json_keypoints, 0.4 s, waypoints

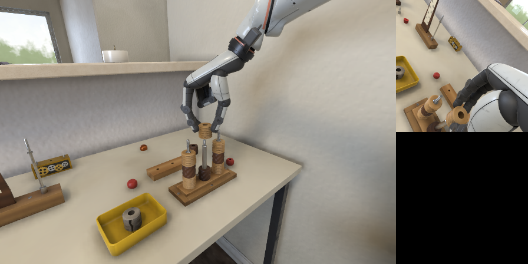R 547 -53 195, 0 0 -100, 89 47 0, 28, tips 21 40 176, 34 89 179, 8 90 177, -14 60 80, -31 60 72. Base. Camera 186 276 360, 72 -60 -36, -65 -76 -1
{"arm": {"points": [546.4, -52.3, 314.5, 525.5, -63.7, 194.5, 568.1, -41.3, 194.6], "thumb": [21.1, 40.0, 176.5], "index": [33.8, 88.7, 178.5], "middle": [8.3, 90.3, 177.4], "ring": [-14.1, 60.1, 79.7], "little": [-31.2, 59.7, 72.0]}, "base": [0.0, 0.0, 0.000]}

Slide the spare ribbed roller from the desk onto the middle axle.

{"arm": {"points": [547.4, -54.0, 267.5, 533.2, -58.4, 147.2, 563.6, -42.5, 147.9], "thumb": [24.0, 60.6, 170.7], "index": [31.5, 75.6, 174.6], "middle": [8.2, 82.5, 174.5], "ring": [-14.3, 60.4, 79.6], "little": [-30.3, 59.1, 72.7]}}
